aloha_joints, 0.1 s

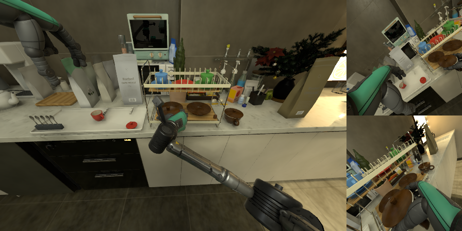R joints 47 11 -59 107 -28 -96 140, 571 11 161, 84 36 -41, 40 -92 1, 93, tips 14 -13 122, 21 96 125, 4 93 126, -13 88 122, -28 88 109. L joints 112 70 -57 122 83 -99 48, 420 247 398, 17 1 -98, -98 0 -17, 76, tips 15 -1 125, 24 -92 125, 7 -92 125, -10 -40 66, -21 -39 60. Torso joints 260. Base. Head 0 30. Camera 139 0 469, 81 0 -59, 0 -100 0
[1.956, 1.219, -0.991, 2.133, 1.451, -1.722, 0.846, 0.79, 0.015, -0.001, 0.125, 0.024, -0.092, 0.125, 0.007, -0.092, 0.125, -0.010, -0.040, 0.066, -0.021, -0.039, 0.060, 0.823, 0.186, -1.032, 1.859, -0.483, -1.673, 2.451, 0.97, 0.014, -0.013, 0.122, 0.021, 0.096, 0.125, 0.004, 0.093, 0.126, -0.013, 0.088, 0.122, -0.028, 0.088, 0.109, 0.260, 0.000, 0.000, 0.000, 0.001, 0.519]

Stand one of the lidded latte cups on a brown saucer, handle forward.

[1.957, 1.218, -0.991, 2.133, 1.451, -1.723, 0.846, 0.80, 0.015, -0.001, 0.124, 0.024, -0.092, 0.125, 0.006, -0.092, 0.125, -0.010, -0.040, 0.065, -0.021, -0.039, 0.059, 0.859, 0.166, -1.008, 1.720, -0.497, -1.552, 2.499, 0.81, 0.015, 0.029, 0.126, 0.020, 0.071, 0.126, 0.005, 0.071, 0.123, -0.013, 0.083, 0.122, -0.028, 0.088, 0.109, 0.260, 0.000, 0.000, 0.000, 0.002, 0.521]
